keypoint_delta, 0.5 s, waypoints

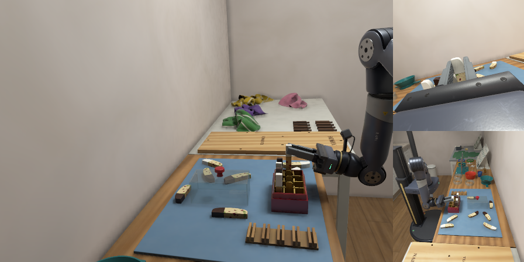R 257 323 862, -93 -28 25, 26 0 96, 25. Base. Camera 463, -2 27 96, 100 8 0

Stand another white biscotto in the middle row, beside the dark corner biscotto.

R500543500501500504499500496 B500500500
